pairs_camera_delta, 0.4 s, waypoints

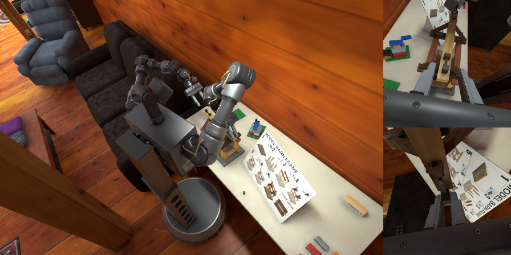R 241 46 1264, 47 83 29, 81 -53 22, 13. L 65 -158 1419, 56 83 -4, -81 54 -22, 41. Base. Camera 2105, -19 -61 -77

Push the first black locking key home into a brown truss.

R: position x=+0 y=+0 z=+3 grip=-12 | L: position x=+4 y=+9 z=+4 | base forward=+0 left=+0 turn_left=+0.0
